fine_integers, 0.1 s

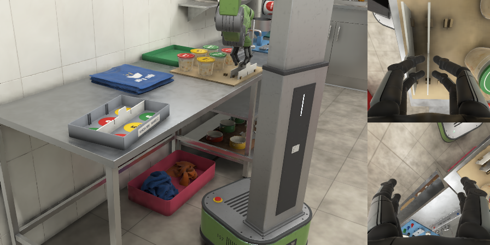R 296 -510 210, 0 0 -100, 40 91 0, 126, tips 18 -74 147, 18 74 147, -18 74 147, -18 -74 147. L 370 -180 68, 0 0 -100, 95 32 0, 15, tips 18 16 147, 18 -15 147, -18 -16 146, -18 15 146. Base. Camera -1074 1273 610, 73 -55 -40, -59 -81 2
29625,-51029,20963,-6491,-30731,16,12610,1842,-7384,14667,1842,7368,14672,-1842,7367,14672,-1842,-7366,14673,36984,-17995,6762,18260,25556,-89,1518,1823,1586,14669,1842,-1533,14659,-1842,-1566,14610,-1842,1501,14629,0,0,0

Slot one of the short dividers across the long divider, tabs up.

29628,-51034,20956,-6490,-30724,25,12610,1842,-7381,14668,1842,7362,14674,-1842,7362,14675,-1842,-7362,14674,36988,-17997,6764,18260,25560,-89,873,1823,1086,14669,1842,-1033,14659,-1842,-1166,14610,-1842,1101,14629,-3,-3,2
